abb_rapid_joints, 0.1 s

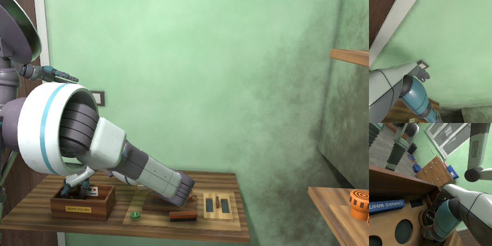R joints 61 31 -67 101 94 -68 -89, 512 79 48, 10 32 -94, -73 67 15, 30, tips 22 23 153, 22 91 155, 9 56 79. L joints 59 39 -10 117 70 -72 97, 708 156 558, 15 -97 -20, -92 -21 34, 119, tips 21 13 152, 30 -130 154, 6 -130 154. Torso joints 518. Camera -679 -621 811, 94 15 -29, 17 -98 3
T_ROB_R: MoveAbsJ [61.2,30.8,-67.1,100.7,94.4,-68.0,-89.1], vmax, fine, tool0;
T_ROB_R: g_MoveTo 30.4;
T_ROB_R: Set_thumb [21.8,22.8,153.5];
T_ROB_R: Set_index [21.9,91.2,154.8];
T_ROB_R: Set_middle [8.8,56.0,78.6];
T_ROB_L: MoveAbsJ [58.8,39.5,-9.8,117.1,70.5,-72.1,96.7], vmax, fine, tool0;
T_ROB_L: g_MoveTo 119.0;
T_ROB_L: Set_thumb [21.4,13.5,151.9];
T_ROB_L: Set_index [29.9,-129.6,153.6];
T_ROB_L: Set_middle [5.8,-130.1,154.5];
Set_torso [517.9];

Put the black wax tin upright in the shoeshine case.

T_ROB_R: MoveAbsJ [62.4,30.6,-69.6,103.1,87.8,-67.4,-85.5], vmax, fine, tool0;
T_ROB_R: g_MoveTo 15.3;
T_ROB_R: Set_thumb [23.2,38.0,151.3];
T_ROB_R: Set_index [23.9,76.5,152.5];
T_ROB_R: Set_middle [8.8,56.0,78.5];
